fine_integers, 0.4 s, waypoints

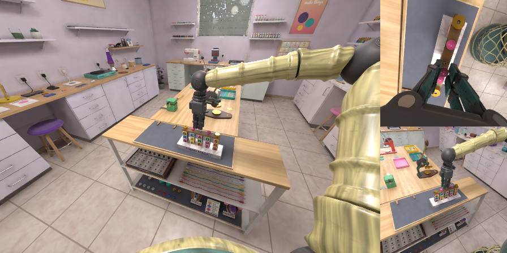R 675 -181 183, -1 0 -100, -83 55 0, 18. Base. Head -12 36. Camera 136 -19 578, 79 -17 -59, -21 -98 0
67488,-18052,18320,14838,-27620,-28,1795,0,0,0,-2094,6268

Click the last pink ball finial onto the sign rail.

67092,-18731,17971,14828,-27609,-4,0,2,4,1,-2091,6268
